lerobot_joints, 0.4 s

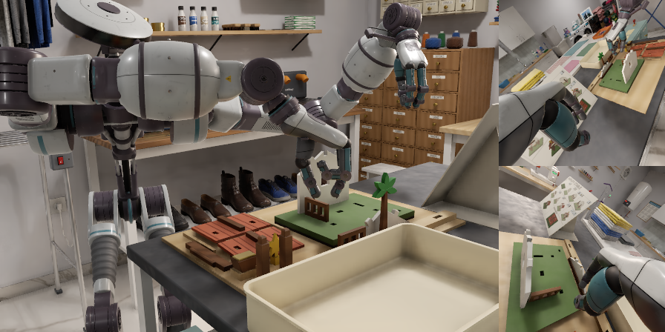R joints 139 0 -94 85 91 -49 21, 663 387 114, 1 4 -100, 36 93 4, 7, tips 22 39 153, 23 77 155, 9 54 92. L joints -14 65 101 98 96 -105 -21, 334 776 237, 0 -1 -100, -99 15 0, 25, tips 21 -35 154, 30 -80 155, 6 -80 155. Torso joints 291. Camera 1518 12 396, -94 24 -24, 26 97 -3
{"right_j1.pos": 139.0, "right_j2.pos": -0.2, "right_j3.pos": -94.3, "right_j4.pos": 85.2, "right_j5.pos": 90.8, "right_j6.pos": -49.2, "right_j7.pos": 21.1, "right_grip.pos": 6, "right_thumb_x.pos": 21.6, "right_thumb_y.pos": 38.6, "right_thumb_z.pos": 153.1, "right_index_x.pos": 23.4, "right_index_y.pos": 77.4, "right_index_z.pos": 155.0, "right_middle_x.pos": 8.7, "right_middle_y.pos": 54.0, "right_middle_z.pos": 92.5, "left_j1.pos": -14.3, "left_j2.pos": 65.4, "left_j3.pos": 100.6, "left_j4.pos": 98.4, "left_j5.pos": 96.0, "left_j6.pos": -105.3, "left_j7.pos": -21.3, "left_grip.pos": 21, "left_thumb_x.pos": 21.1, "left_thumb_y.pos": -35.2, "left_thumb_z.pos": 153.6, "left_index_x.pos": 30.2, "left_index_y.pos": -80.4, "left_index_z.pos": 155.0, "left_middle_x.pos": 6.1, "left_middle_y.pos": -80.2, "left_middle_z.pos": 154.6, "t1.pos": 290.9}

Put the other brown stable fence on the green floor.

{"right_j1.pos": 141.8, "right_j2.pos": -2.0, "right_j3.pos": -97.0, "right_j4.pos": 83.4, "right_j5.pos": 81.1, "right_j6.pos": -53.0, "right_j7.pos": 43.3, "right_grip.pos": 6, "right_thumb_x.pos": 21.3, "right_thumb_y.pos": 38.6, "right_thumb_z.pos": 153.1, "right_index_x.pos": 23.3, "right_index_y.pos": 77.5, "right_index_z.pos": 154.9, "right_middle_x.pos": 8.7, "right_middle_y.pos": 54.2, "right_middle_z.pos": 93.2, "left_j1.pos": -14.2, "left_j2.pos": 65.5, "left_j3.pos": 100.8, "left_j4.pos": 98.3, "left_j5.pos": 96.0, "left_j6.pos": -105.5, "left_j7.pos": -21.2, "left_grip.pos": 21, "left_thumb_x.pos": 21.1, "left_thumb_y.pos": -35.3, "left_thumb_z.pos": 153.6, "left_index_x.pos": 30.2, "left_index_y.pos": -80.2, "left_index_z.pos": 154.9, "left_middle_x.pos": 6.1, "left_middle_y.pos": -80.3, "left_middle_z.pos": 154.5, "t1.pos": 288.6}
